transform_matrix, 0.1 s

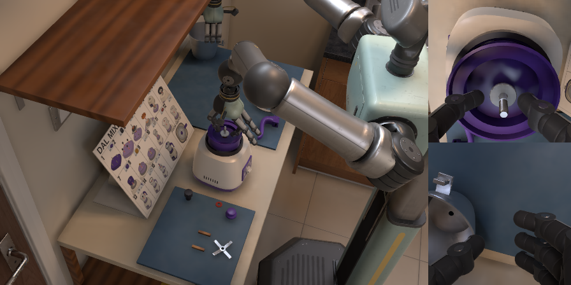R 589 -596 172, 0 0 -100, -19 98 0, 28, tips 0 -24 145, 23 22 146, 0 22 147, -23 22 147. L 474 -58 207, 0 0 -100, 97 -25 0, 32, tips 0 27 145, 23 -101 130, 0 -23 147, -23 -99 132. Base. Camera 427 989 1291, 5 -67 -74, -99 -13 5
right matrix: -0.981 -0.193 0.002 0.589 -0.193 0.981 0.001 -0.596 -0.002 0.001 -1.000 0.172; gripper: 0.028; thumb: 0.000 -0.024 0.145; index: 0.023 0.022 0.146; middle: 0.000 0.022 0.147; ring: -0.023 0.022 0.147
left matrix: 0.245 0.969 -0.001 0.474 0.969 -0.245 -0.001 -0.058 -0.002 -0.001 -1.000 0.207; gripper: 0.032; thumb: 0.000 0.027 0.145; index: 0.023 -0.101 0.130; middle: 0.000 -0.023 0.147; ring: -0.023 -0.099 0.132
base: 0.000 0.000 0.000

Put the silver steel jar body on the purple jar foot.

right matrix: -0.981 -0.193 0.009 0.591 -0.193 0.981 -0.014 -0.598 -0.006 -0.015 -1.000 0.174; thumb: 0.000 -0.023 0.145; index: 0.023 0.022 0.147
left matrix: 0.245 0.969 -0.001 0.474 0.969 -0.245 -0.002 -0.058 -0.002 0.000 -1.000 0.207; gripper: 0.031; thumb: 0.000 0.025 0.145; index: 0.023 -0.102 0.129; middle: 0.000 -0.023 0.146; ring: -0.023 -0.102 0.129
